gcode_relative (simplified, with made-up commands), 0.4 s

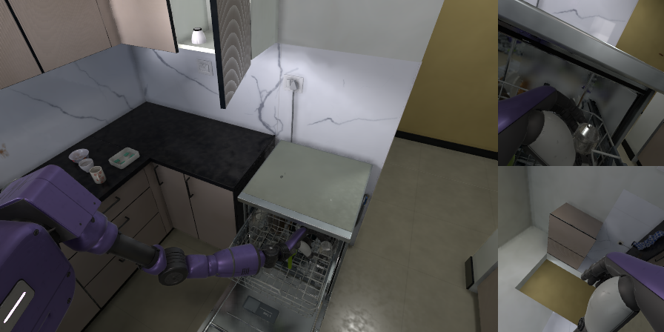R 652 -106 1442, 13 98 17, 99 -13 2, 168, tips 26 -19 216, 37 182 218, 7 183 219, -22 184 213, -49 181 180. L 978 750 628, 88 -5 -47, -11 -99 -10, 69, tips 26 -34 218, 41 -130 219, 11 -130 219, -17 -70 116, -37 -69 104. Camera 680 -138 1949, -8 76 -65, 100 8 -2

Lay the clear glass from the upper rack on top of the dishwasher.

T1 G91 G1 X-0.2 Y0.0 Z0.0
T2 G91 G1 X0.3 Y-0.3 Z-0.3 A0.0 B0.0 C0.0 S69.5
